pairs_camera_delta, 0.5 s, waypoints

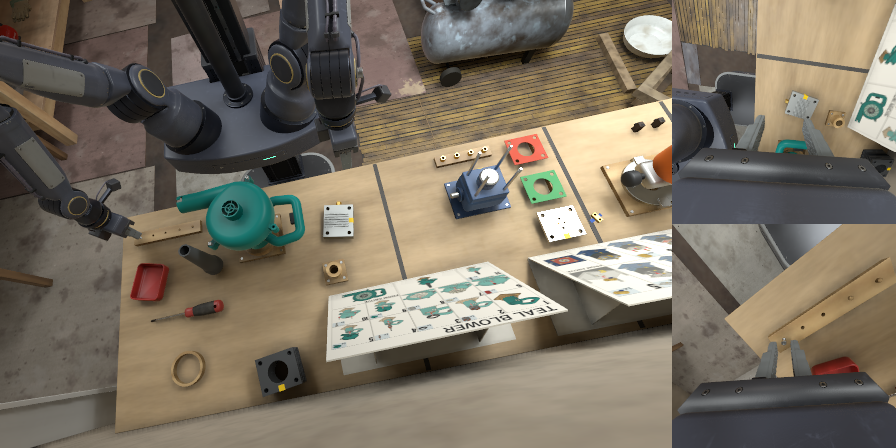R -573 26 947, 10 34 93, 94 28 -20, 19. L 16 -158 741, 10 35 93, 22 91 -36, 54. Base. Camera 888, -10 -34 -93

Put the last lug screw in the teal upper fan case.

R: position x=+2 y=+7 z=+17 rotation rx=-0.1 ry=+0.2 rz=-0.1 | L: position x=+0 y=+0 z=+0 rotation rx=+0.0 ry=+0.1 rz=+0.0 | base forward=+0 left=+0 turn_left=+0.0
